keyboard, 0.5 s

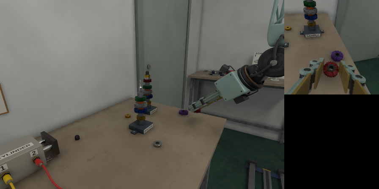R 254 269 652, -42 65 63, 84 0 55, 42. Camera 351, -1 30 95, 100 2 0

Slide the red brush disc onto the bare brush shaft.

> a85 r76 s19 x10
